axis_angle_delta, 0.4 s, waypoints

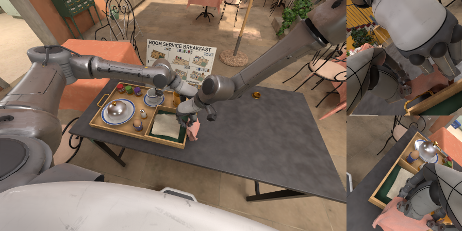R 448 35 966, 0 -18 -98, 0 98 -18, 0, tips 17 43 133, 25 58 135, 7 58 135, -11 46 61. L 541 37 966, 0 -17 -99, -1 99 -17, 0, tips 17 -44 134, 26 -58 135, 6 -56 135, -11 -46 61. Base. Head 14 54. Camera 127 19 1479, 56 14 -82, 25 -97 0

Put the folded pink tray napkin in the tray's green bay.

right position: -0.1 11.4 -5.8; rotation: -0.96 0.24 -0.13 0.2; thumb: 0.1 1.7 -0.6; index: -0.2 -1.0 -0.4; middle: -0.1 -1.0 -0.5; ring: 0.0 0.0 0.0
left position: 0.0 11.4 -5.8; rotation: -0.99 0.04 -0.16 0.3; thumb: 0.2 -1.9 -0.8; index: -0.3 1.1 -0.4; middle: 0.0 0.8 -0.4; ring: 0.0 0.0 0.0
base: 0.0 0.0 0.0
